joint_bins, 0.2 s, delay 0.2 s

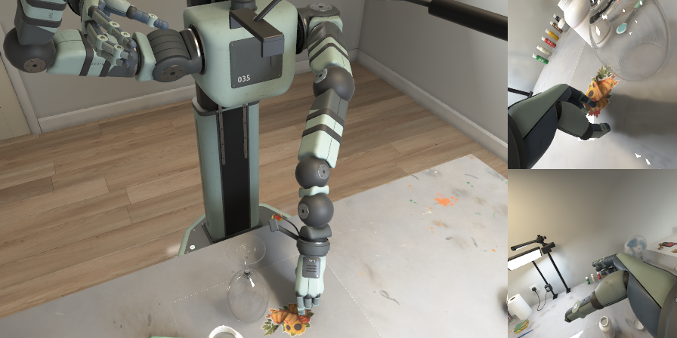R joints 150 75 94 107 76 -1 12, 465 -327 572, 63 69 -35, 76 -65 8, 81, tips 13 -10 103, 18 89 104, 3 90 105, -11 90 102. L joints 90 -21 42 37 30 -13 -41, 605 -124 15, -6 4 -100, -85 53 8, 23, tips 13 -15 105, 12 -65 106, 5 -36 62, -9 -34 55. Torso joints 684. Camera 1045 -434 804, -70 32 -63, 42 91 -1

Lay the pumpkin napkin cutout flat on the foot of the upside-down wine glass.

128 128 128 128 128 128 128 255 128 128 128 128 128 128 128 128 128 128 128 128 140 149 132 174 126 151 134 76 128 128 128 129 129 128 128 128 128 128 128 128 128
